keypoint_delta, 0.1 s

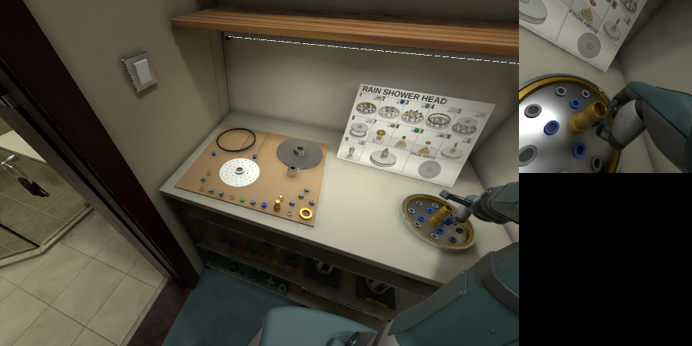R 606 552 337, 2 100 2, 79 -2 62, 0, tips 17 39 107, 19 51 108, 6 43 74. Base. Camera 581, 0 71 70, 100 0 0

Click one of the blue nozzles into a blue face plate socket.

R500506500500500500500500500t500501499i500498499m500500500
